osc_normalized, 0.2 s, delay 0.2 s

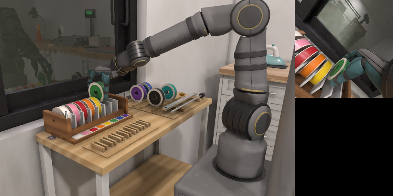R 535 104 96, 36 0 -93, 93 0 36, 70, tips 13 -4 105, 18 78 106, 4 79 105. Base. Camera -76 667 322, 55 -78 -30, -81 -58 2

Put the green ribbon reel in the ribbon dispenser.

[-0.001, -0.003, -0.091, 0.000, 0.000, 0.000, -0.36, 0.000, 0.000, 0.000, 0.000, 0.000, 0.000, 0.000, 0.000, 0.000, 0.000, 0.000, 0.000]
